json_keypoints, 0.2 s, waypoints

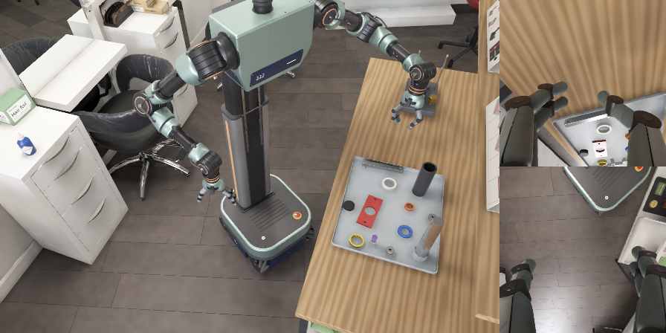R 160 -338 816, 0 0 -100, 64 77 0, 126, tips 0 -75 146, 12 74 147, -12 74 147. L 402 450 960, 5 -15 -99, 98 21 2, 40, tips 0 29 146, 12 -28 147, -12 -28 146. Base. Camera 1041 -696 2129, -55 33 -77, 57 82 -6
{"right": {"points": [159.8, -337.6, 936.5, 112.8, -394.1, 816.7, 206.5, -282.0, 816.2], "thumb": [0.0, -74.9, 145.6], "index": [11.5, 73.7, 146.7], "middle": [-11.5, 73.7, 146.7]}, "left": {"points": [396.4, 468.5, 1078.6, 431.7, 456.5, 960.7, 373.0, 443.8, 959.7], "thumb": [0.0, 29.0, 145.6], "index": [11.5, -28.3, 146.7], "middle": [-11.5, -28.0, 146.4]}, "base": [0.0, 0.0, 0.000]}

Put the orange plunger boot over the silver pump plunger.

{"right": {"points": [159.9, -338.0, 936.2, 113.0, -394.3, 816.4, 206.6, -282.2, 816.1], "index": [11.5, 73.6, 146.8], "middle": [-11.5, 73.6, 146.8]}, "left": {"points": [396.6, 468.0, 1078.9, 431.9, 456.1, 960.9, 373.4, 443.5, 959.8], "thumb": [0.0, 28.9, 145.9], "index": [11.5, -28.4, 146.7], "middle": [-11.5, -27.5, 146.7]}, "base": [25.0, -48.2, -0.092]}
